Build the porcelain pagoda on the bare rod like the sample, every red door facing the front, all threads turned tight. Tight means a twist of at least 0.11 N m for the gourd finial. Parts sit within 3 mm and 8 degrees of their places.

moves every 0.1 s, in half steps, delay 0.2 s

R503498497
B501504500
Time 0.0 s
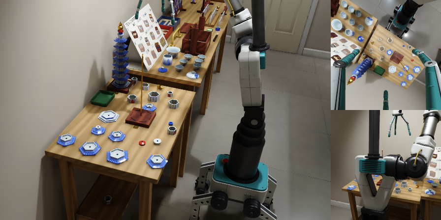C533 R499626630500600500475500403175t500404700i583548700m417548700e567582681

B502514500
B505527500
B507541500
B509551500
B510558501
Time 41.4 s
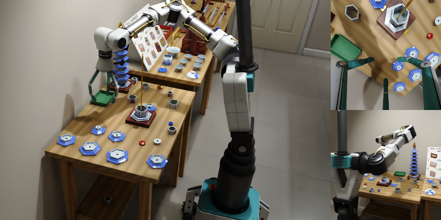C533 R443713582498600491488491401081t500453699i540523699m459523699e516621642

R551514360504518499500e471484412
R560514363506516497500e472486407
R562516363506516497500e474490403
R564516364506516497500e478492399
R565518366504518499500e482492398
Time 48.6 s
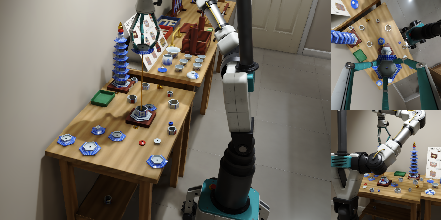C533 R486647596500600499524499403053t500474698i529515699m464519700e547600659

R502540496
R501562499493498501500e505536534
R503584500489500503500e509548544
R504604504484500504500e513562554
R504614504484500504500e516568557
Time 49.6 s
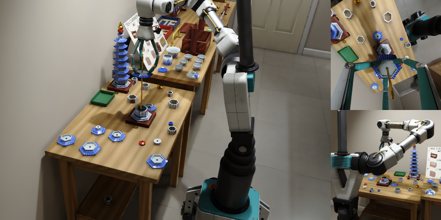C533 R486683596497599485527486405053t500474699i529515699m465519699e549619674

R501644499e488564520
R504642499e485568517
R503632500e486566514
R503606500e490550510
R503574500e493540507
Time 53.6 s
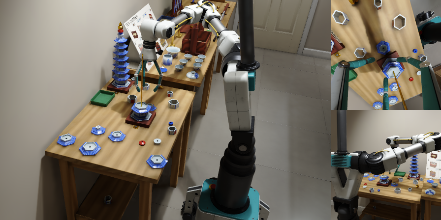C533 R490710612496599484527486405076t500456700i538522700m461522700e560634685

Re507466493
Re507466493
Re506464492
Re504466493
R503498497e506470494
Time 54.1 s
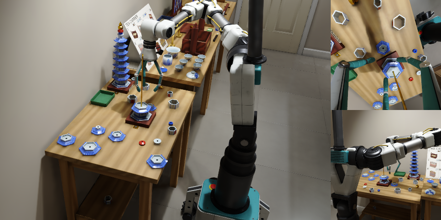C533 R490710612497599484527486405076t500456700i538522700m461522700e561626683

Re506472494
R501496499e503474494
R503496497e504478496
Re504484499
hold
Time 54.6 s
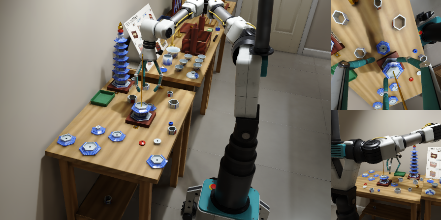C533 R490710612497599484527486405076t500456700i538522700m461522700e561620681

hold
hold
hold
hold
R524498513499488501500t500501500i499499500m501500500
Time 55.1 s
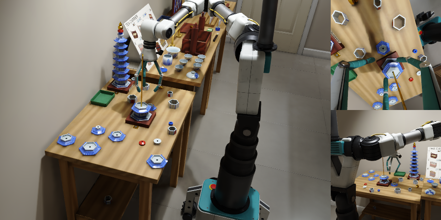C533 R490711612497599484527486405076t500456700i538522700m461522700e561618681

R550504529497476500500t500505500i496497500m504498500
R581512547496460498500
R604520553493450498500t500505500i495498500m504497500
R618528551493444498500t500505500i495498500m504497500
R622534544492442500500m504497500
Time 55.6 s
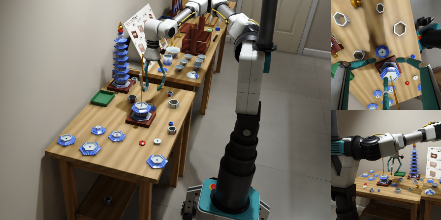C533 R498712617499598482541484410068t500460700i535520700m464521700e572622686

R618544536492444500500t500504499i495497499m505498499
R604552528492450500500t500501500i500499500m502499500
R575558517494464500500i501500500
R547556508
R523538503500490500500
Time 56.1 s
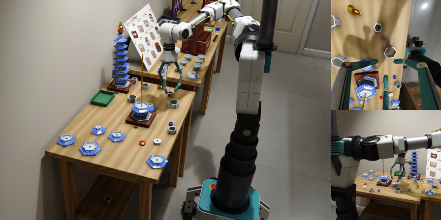C533 R522720625506597477571479433056t500465700i530517699m470517699e592630691

R508520500500496500500
R504506499
hold
hold
hold
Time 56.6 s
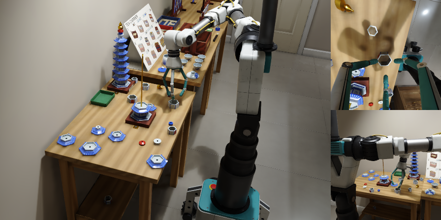C533 R526727626508597477575479438057t500465700i530517699m470517700e594632691

R500524497e494500500
R500550497
R500560497
R500554497
R503534497
R503518497
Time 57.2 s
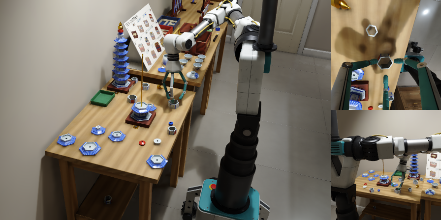C533 R526735626508597477575478438057t500465700i530517699m469517700e591633691

hold
Rt500503500i498499500m503499500
Rt500506500i496498500m505498500
Ri496498500m505498500
Rt500506500i496498500m504497500
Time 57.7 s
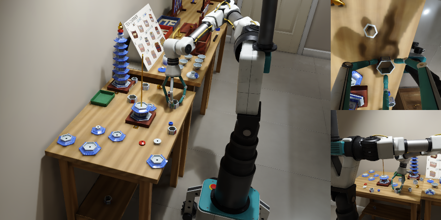C533 R526738626508597477575479438054t500467700i529517699m471517700e591634691

Rt500502500i499499500m501499500
Rt500505498i493496498m507496498
Rt500509497i488493496m512492496
Rt500512497i485491496m515491496
hold
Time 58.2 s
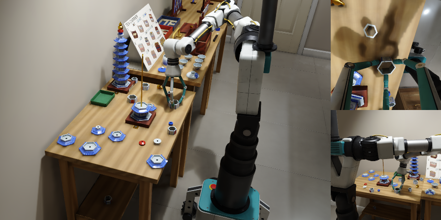C533 R526738626508597477575479438046t500472699i526515699m474515699e591634691

hold
R500480497
R500460497500502500500
R499428496503508500500
R495406491504516499500
R488394484509536495500e501468499
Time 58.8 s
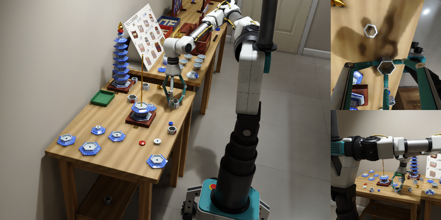C533 R526733626508597477574479437046t500472699i526515699m475515699e592633691

R481392477513556493500e489460497
R475396471516572490500
R472402468517580492500
R472406468516582493500
R470408468514584495500
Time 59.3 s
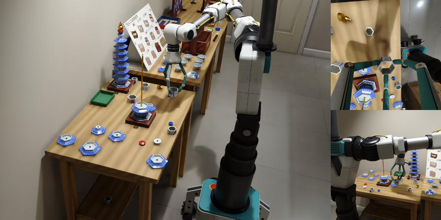C533 R522714623505598482550482415045t500472699i526515699m475515699e589625690

R471410467513584496500e464446485
R471410467514586497500
R472410468513586499500
R472408468511586500500
R474408470510586504500
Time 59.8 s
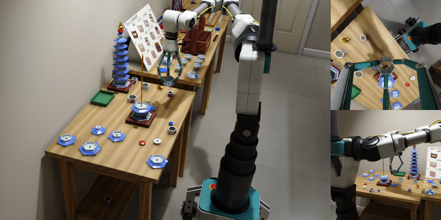C533 R515696618500600491493491401045t500472699i526515699m475515699e580614687

R475408471510586504500e472432471
R475408471508586506500
R477406473507586507500
R478406471505586509500
R478406474505586511500
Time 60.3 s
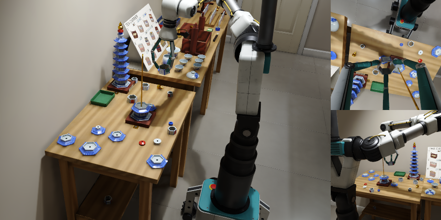C533 R509676612494600501433496426045t500472699i526515699m475515699e573600680

R479406473504586513500e492430460
R481406474505586514500e495428457
R481406474504584516500e498428455
R477406473502584517500e498430452
R467414465501580518500m515493496e490432446
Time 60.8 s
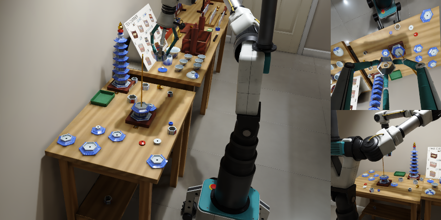C533 R504657608488599510403491477045t500472699i526515699m475515699e570585671

R456426454498574518500e477436436
R438456441500556514500e455448430
R426484432500538511500
R429504435
R443512446500508503500
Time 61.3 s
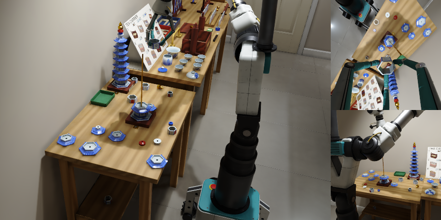C533 R493645600484597517405480523045t500472699i526515699m475516699e563572657

R465510467
R483504483t500510498i485492496m514491496
hold
hold
hold
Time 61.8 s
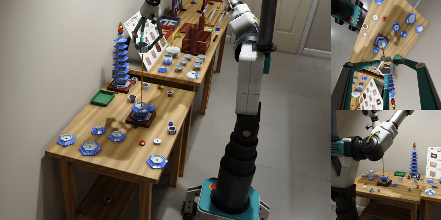C533 R485647593484597518406480527046t500472699i526515699m475516699e555571651

R504520496499500501500
R507544496
R506580497e484526515
R504608499e474534514
R503630497e466542513
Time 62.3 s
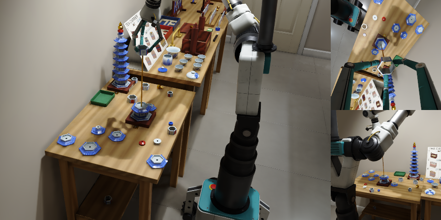C533 R486653593483597517406479527046t500472699i526515699m475515699e554573652

R503640497e459550512
R503642497e455556510
R503642497e452560507
R504642496e450564506
R504642496e448568500
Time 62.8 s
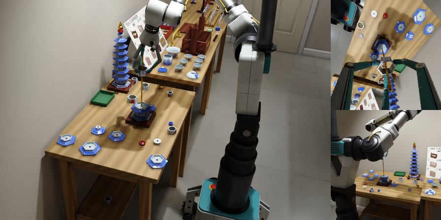C533 R485684593483597517406479527046t500472699i526515699m475515699e546582653

R503642497e448574500
R503638497e449578499
R503622497e458572502
R503598497e466562499
R501568499
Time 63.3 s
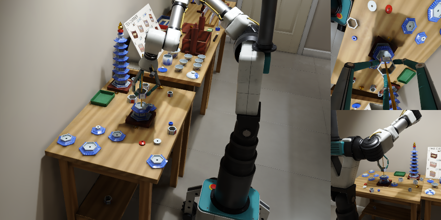C533 R486712593484597517406479527046t500472699i526515699m475515699e535596653

R503542497
R501522499
Rt500507498i489494497m511494497
Rt500502499i496498499m504498499
Rt500499500i501500500m499500500
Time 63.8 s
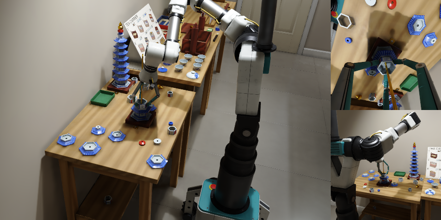C533 R486719593483597517406479527046t500472699i526515699m475515699e531602652

Rt500499500i501500500m499501500
Rt500498500i502501500m499501500
Rt500498500i502501500m498501500
Rt500497500i502501500m498501500
Rt500497500
Rm499500500
Rm499500500
hold
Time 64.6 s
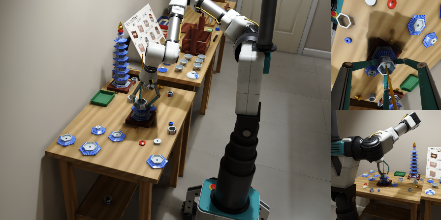C533 R486719593483597517406479527055t500466699i530517699m471517699e531603653

hold
R504474493
R510452487t500496500i503501500m497501500
R532434467t500491500i508504500m492504500
R552434445t500491500i508504500m492504500e506454477
R551450415499502499500e484462452
R533470396496504496500e466474433
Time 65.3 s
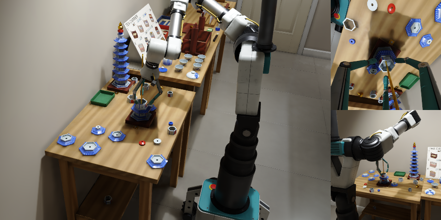C533 R491710587483597516406479527073t500457699i537521699m463521699e533597651

R500496384494504494500
R469516383493506493500
R439526390492506491500
R419528398492506491500
R406526407490506493500e448550423
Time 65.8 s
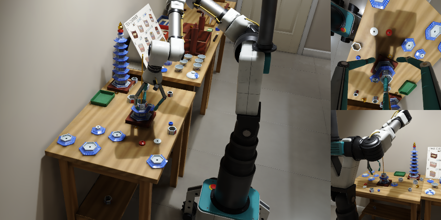C533 R489710567487598514406483530074t500456699i538521699m462522699e522597635

R399524414492506494500e454548423
R393520420492506494500
R390518423492504494500
R387518425492504494500
R386516427490506496500
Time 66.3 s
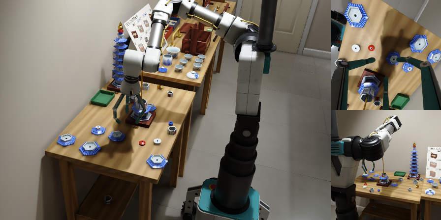C533 R468715550493599509407491535074t500456699i538521699m462522699e512607618

R384516428492506494500
R384516428493506496500
R391526435493506496500e484578379
R402536441494506497500
R430546459496504498500
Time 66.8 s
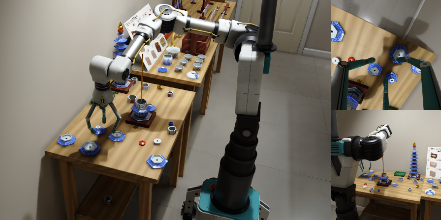C533 R445720535499600503408498539074t500456699i538521699m462522699e506622598

R461548474497502500500
R482534490
R494518497
hold
hold
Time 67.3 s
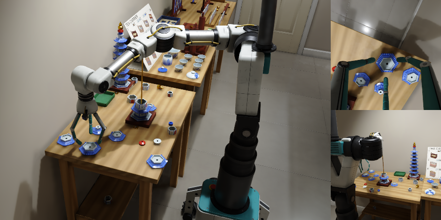C533 R435728529501600501409500541074t500456699i538521699m462522699e506633584

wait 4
R503496500
hold
hold
hold
R504524504499502501500
R504548507
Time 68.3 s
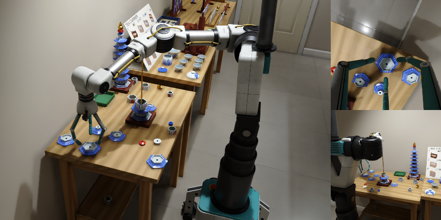C533 R435728530500600501409500541074t500456699i538521699m462522699e506633584

R504560507
R503554503
R503534500
hold
hold
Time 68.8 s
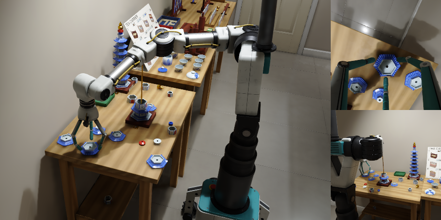C533 R435738531500600500409500541074t500456699i538521699m462522699e506639585

Rt500502500i498499500m502499500
Rt500508500i493496500m507496500
Rt500512500i490495500m510494500
Rt500511500i490495500m510494500
Rt500511500i490494500m498501500
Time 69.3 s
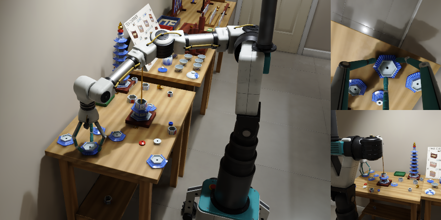C533 R435739531500600500409499541060t500465699i532518699m468518699e506640585

Rt500511500i501501500
Rt500511501
Rt500500499i494496498m508496499
Rt500500499i485491497m514492498
Rt500501498i483490496m516492497
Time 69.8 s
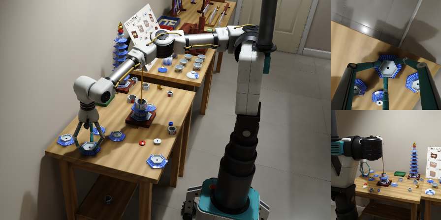C533 R435738531500600500409499541050t500476699i529516699m468518700e506640585

Rt500505498i485495497m513496498
Ri487497498m513497498
hold
hold
R503480500t500504499i487496497e499486496
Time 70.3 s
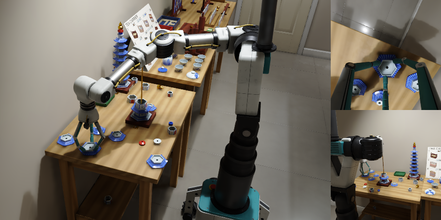C533 R435738531500600500409499541048t500476698i528514700m468517700e506640585

R503460500500502500500
R507428504500504500500m514497497
R514404512500508500500
R523388527500514500500e499420557
R534382542500522500500e504406574
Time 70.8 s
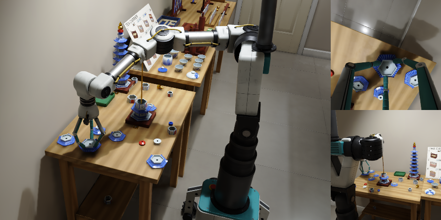C533 R436730531499600500410499543048t500476698i529514700m469518700e506633588

R545382556500530500500t500503499i486497497
R554382562500534500500
R558384566501536499500
R558382566501536499500t501503500e531412584
R558384566500538497500e539412579
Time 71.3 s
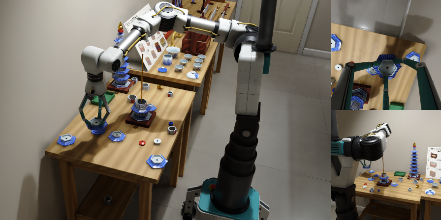C533 R444706542499600500420499560048t500476698i529514700m469518700e509613606

R557382565500538497500
R554380562501538499500
R551378559501538499500t501502499
R548376556501538499500e551430553
R547374555501538499500e556428546
